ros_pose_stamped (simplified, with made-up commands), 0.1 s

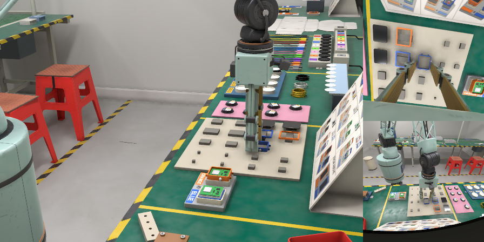R 413 -578 837, 0 0 -100, -100 0 0, 56. Camera -788 -753 1371, 89 28 -37, 28 -96 -4
pose: {position: {x: 0.4133, y: -0.5779, z: 0.8368}, orientation: {x: -0.707, y: 0.707, z: 0.000, w: 0.000}}
gripper: {position: 0.0556}

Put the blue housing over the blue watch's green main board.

pose: {position: {x: 0.4133, y: -0.5776, z: 0.8365}, orientation: {x: -0.707, y: 0.707, z: 0.000, w: 0.000}}
gripper: {position: 0.0416}
